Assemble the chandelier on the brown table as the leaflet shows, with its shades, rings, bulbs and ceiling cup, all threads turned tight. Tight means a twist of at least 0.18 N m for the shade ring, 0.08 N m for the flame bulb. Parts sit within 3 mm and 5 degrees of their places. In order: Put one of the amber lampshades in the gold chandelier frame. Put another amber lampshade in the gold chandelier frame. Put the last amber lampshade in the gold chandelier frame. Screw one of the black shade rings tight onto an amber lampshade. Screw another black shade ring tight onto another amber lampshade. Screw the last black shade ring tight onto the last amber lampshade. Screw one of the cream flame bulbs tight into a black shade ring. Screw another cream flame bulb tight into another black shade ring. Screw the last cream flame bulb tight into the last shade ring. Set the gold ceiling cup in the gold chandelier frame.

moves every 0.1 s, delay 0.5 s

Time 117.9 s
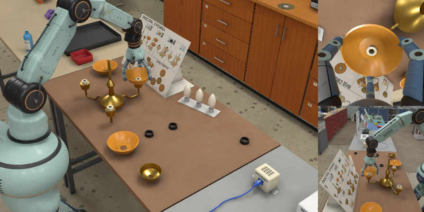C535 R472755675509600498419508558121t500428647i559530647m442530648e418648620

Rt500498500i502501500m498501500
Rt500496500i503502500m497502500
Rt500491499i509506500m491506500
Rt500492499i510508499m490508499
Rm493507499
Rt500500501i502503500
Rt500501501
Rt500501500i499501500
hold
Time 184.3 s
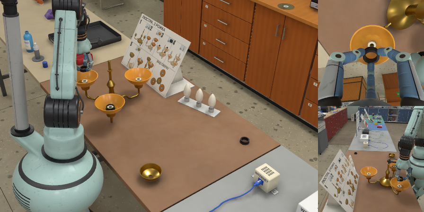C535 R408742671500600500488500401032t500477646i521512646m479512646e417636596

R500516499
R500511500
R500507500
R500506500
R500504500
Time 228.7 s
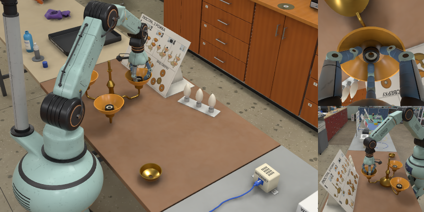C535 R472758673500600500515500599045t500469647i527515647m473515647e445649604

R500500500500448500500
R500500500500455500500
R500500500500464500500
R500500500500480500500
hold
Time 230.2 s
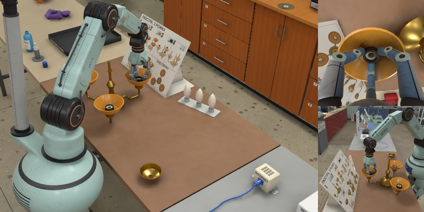C535 R473757673500600500401500512034t500476648i522512648m478514648e445649604

R500499500500550500500
R500499500499550500500
R500499500499550500500
R500499500500551500500
R500499500500550500500i483492492m516488492
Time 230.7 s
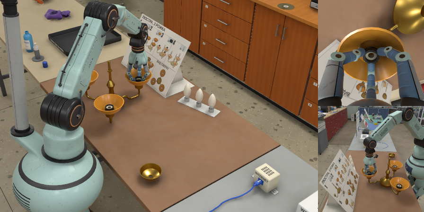C535 R472758673500600500438500578032t500476646i521512646m479513646e445649604

R500499500500550500500
R500500500500551500500
R500499500500551500500
R501499500499550500500
R501500500499550500500
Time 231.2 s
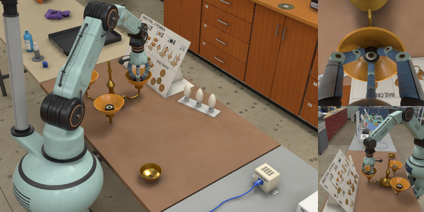C535 R472758673500600500518500598032t500476646i521511646m479513646e445650604

R500500500500550500500
R500499499500550500500
R500499499500551500500
R500500500500551500500
R500500500500551500500
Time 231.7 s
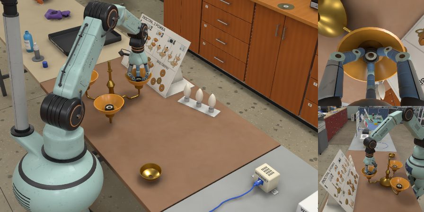C535 R472758673500600500594500533032t500476646i521511646m479512646e445650604

R500499500499551500500
R500499500499550500500
R500500500500551500500
R500500500500549499500
R500499500500543500500
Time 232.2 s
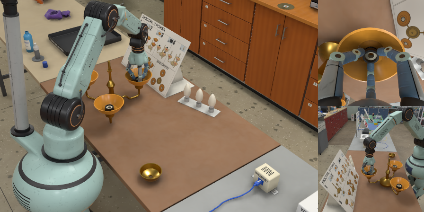C535 R473758673500600500587500451032t500476646i521512646m479512646e445650604

R500499500500534500500
R500500500500519500500
R500500500500507500500
hold
hold
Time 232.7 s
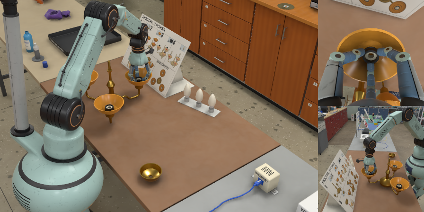C535 R473758673500600500512500401032t500476646i521512646m479512646e445650604

R500499500500497500500t500510496i488493495m513492494
R500499500500495500500t500503499i496498498m504497498
R500500500500493500500t500499500i501500500m499501500
R500500500500488500500t500497500i503501500m498502500
R500500500500477500500t500495500i504502500m496503500
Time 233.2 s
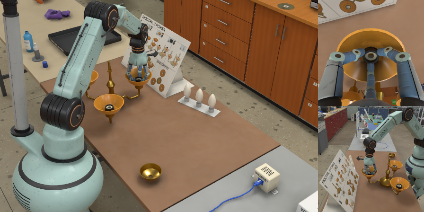C535 R473758673500600500488500401032t500476646i521512646m479512647e445650604

R500500500500465500500m497502500
R500500500500455500500i503501500m497502500
R500500500501449500500i502501500
R499500500501447500500t500499500
R500500500500446500500
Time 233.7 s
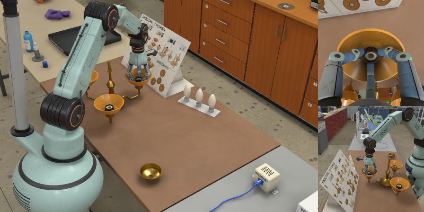C535 R473758673500600500504500400037t500473646i523513646m476513647e445650604

R500500500500446500500
R500500500500445500500
R500499500500444500500
R500499500500445500500
R500500500500447501500
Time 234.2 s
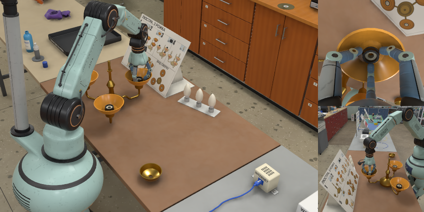C535 R472758673500600500581500441045t500470646i526515646m473515647e445650604

R500500500500447501500
R500500500500446500500
R500500500501446500500
R500500500501446500500
R500500500500445500500
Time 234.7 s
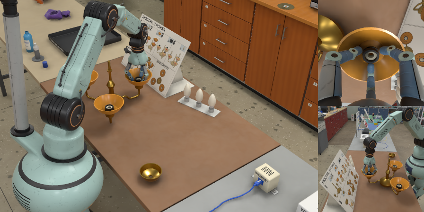C535 R472758673500600500592500540046t500469646i526515646m473515647e445650604

R500500500500445500500
R500500500500446500500
R500500500500445500500
R500500500500445500500
R500500500500445500500
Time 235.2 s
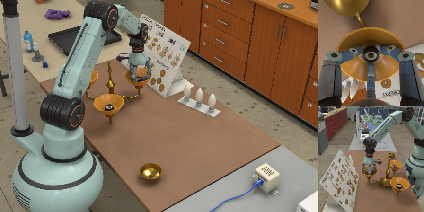C535 R472758673500600500504500600046t500469646i526515646m473515647e445649604

R500500500500448500500
R500500500500455500500
R500500500501464500500
R500500500501481500500
R500500500500493500500
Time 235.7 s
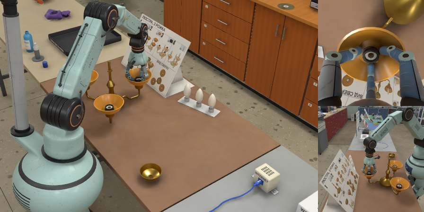C535 R472758673500600500422500563046t500469646i526515646m473515647e445650604

hold
hold
R500500500500503500500t500506500i496498500m506497500
R500500500500505500500t500512500i490495500m511494500
R500500500500507500500t500512500i490495500m511494500
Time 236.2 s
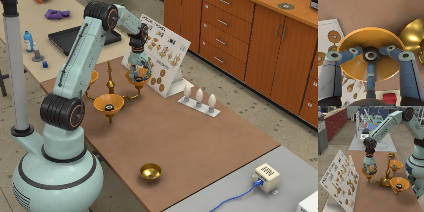C535 R472758673500600500400500504046t500469646i526515646m473515647e445650604

R500500500500509500500t500501499i498499499m503499498
R500500500500518500500t500505496i492495495m508495494
R500501500500529500500t500511494i485492492m515490491
R500500500500539500500t500513494i483491491m516489491
R500499500500547500500i484492492m515490492
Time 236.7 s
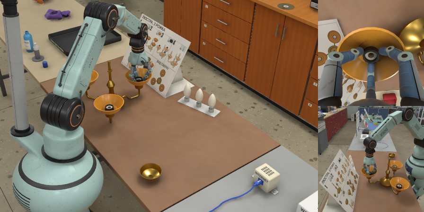C535 R472758673500600500400500509034t500475647i522513647m478513647e445650604

R500499500499550500500
R500499500499550500500
R500499500500551500500
R500499500500551500500
R500499500500551500500
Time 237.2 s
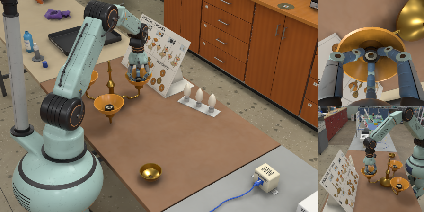C535 R472758673500600500418500557032t500476646i521512646m479512646e445650604

R500499500500550500500
R500499500500550500500
R500499500500551500500
R500499500500551500500
R500499500500551500500
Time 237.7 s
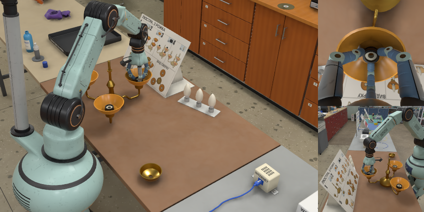C535 R473758673500600500509500600032t500476646i521512646m479512646e445650604

R500499500500550500500
R500499500500551500500
R500499500500550500500
R500499500499549500500
R500499500499550500500
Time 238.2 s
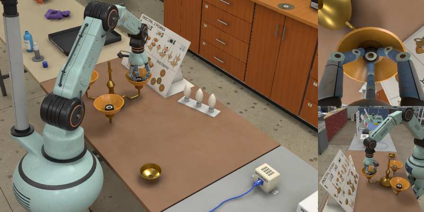C535 R473759673500600500581500559032t500476646i521512645m479512646e445650604

R500499500500551500500
R500499500500551500500
R500499500500550500500
R500499500500551499500
R500499500499548500500
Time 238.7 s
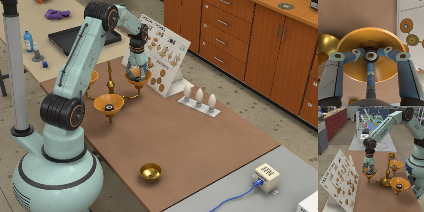C535 R472759673500600500595500469032t500476646i521512645m479512646e445650604

R500499500499543500500
R500499500500534500500
R500499500500520500500i485491493m515490493
R500499500500507500500
hold
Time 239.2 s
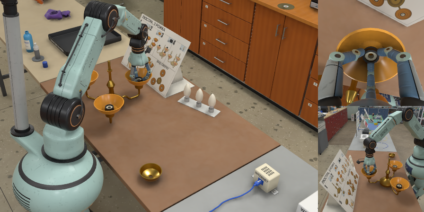C535 R472759673500600500529500404032t500476646i521512645m479512646e445650604

hold
hold
hold
hold
hold
